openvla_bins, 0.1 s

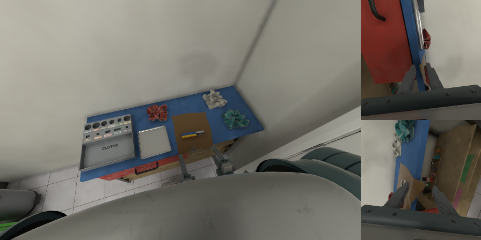R 209 201 787, -19 -48 85, 15 85 51, 71. L 2 228 770, -25 -78 58, -1 -59 -80, 32. Base. Head -12 58. Camera 1556, 0 -53 -85

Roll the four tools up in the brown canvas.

128 128 128 128 128 128 141 128 127 129 128 128 128 64 128 128 128 128 128
